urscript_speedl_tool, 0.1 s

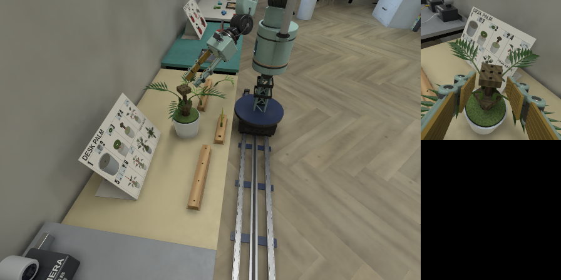R -70 540 925, -66 57 -49, -59 0 80, 61. Base. Camera 1583, 1 72 69, 100 -2 0

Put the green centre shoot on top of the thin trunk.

speedl(in_tool([0.001, 0.002, -0.010, 0.00, 0.00, 0.00]), a=5)
rq_move(166)
set_base([0.000, 0.000, 0.00])
